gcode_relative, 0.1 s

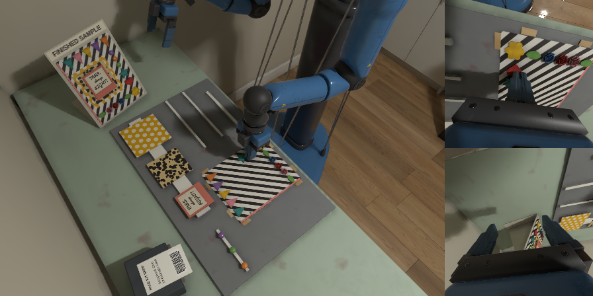R 397 -322 953, 37 0 -93, 0 100 0, 94. L 390 187 831, 8 9 -99, 0 100 9, 3. Base. Camera 768 560 1692, -32 -43 -84, -81 59 0

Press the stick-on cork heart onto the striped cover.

T1 G91 G1 X1.2 Y15.2 Z0.4 A0.0 B0.0 C0.0 S54.0
T2 G91 G1 X3.4 Y-2.8 Z6.7 A-0.1 B0.2 C-1.5 S42.6
